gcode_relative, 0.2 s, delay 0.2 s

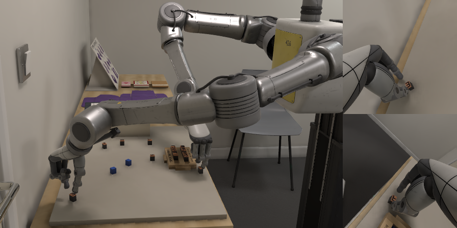R 411 109 55, 0 0 -100, -19 98 0, 11, tips 15 31 134, 17 70 135, 7 47 80, -11 44 71. L 800 259 62, 0 0 -100, -72 69 0, 10, tips 16 -32 134, 17 -69 136, 7 -47 80, -10 -43 71. Base. Camera 646 1223 577, -11 -95 -31, -99 11 3

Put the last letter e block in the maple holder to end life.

T1 G91 G1 X0.0 Y-0.2 Z-1.3 A0.0 B0.0 C0.0 S12.3
T2 G91 G1 X0.0 Y0.0 Z0.0 A0.0 B0.0 C0.0 S9.1
